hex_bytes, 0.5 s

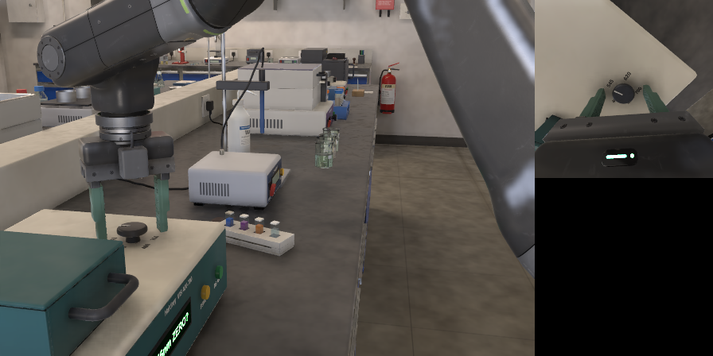R -179 260 678, 0 100 0, 90 0 44, 69. Camera 1250, 0 27 96, 100 0 0

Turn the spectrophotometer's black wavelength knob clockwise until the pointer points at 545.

7C681F4C09B4AE37FF606
